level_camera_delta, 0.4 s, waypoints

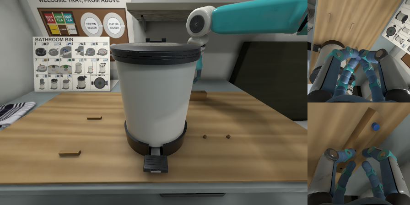R 138 174 445, 0 97 26, 17 -26 95, 21, tips 0 -18 123, 17 0 123, 0 17 123, -17 0 123. L -271 -114 257, 0 98 22, -94 -8 33, 5, tips 0 9 122, 10 0 122, 0 -10 122, -9 0 122. Base. Head 0 32. Camera 272, 0 52 85, 100 0 0

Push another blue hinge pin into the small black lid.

R481509503497534510501t500500500i500500500m500500500r500500500 L500500500500500500495t500482488i472503478m498528478r528503478
